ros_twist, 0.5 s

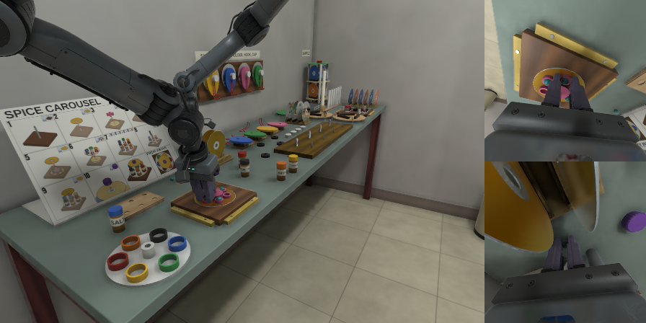R 482 -172 797, 0 0 -100, -97 26 0, 13. L 225 38 821, 7 -26 -96, 97 25 0, 21. Base. Camera -257 527 1164, 55 -76 -35, -81 -58 -3

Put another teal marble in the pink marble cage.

right_twist: {linear: {x: -0.031, y: 0.005, z: 0.053}, angular: {x: 0.03, y: -0.02, z: -0.12}}
right_gripper: {position: 0.000}
left_twist: {linear: {x: 0.043, y: -0.007, z: 0.032}, angular: {x: 0.01, y: -0.01, z: -0.10}}
left_gripper: {position: 0.028}
cmd_vel: {linear: {x: 0.000, y: 0.000}, angular: {z: 0.000}}
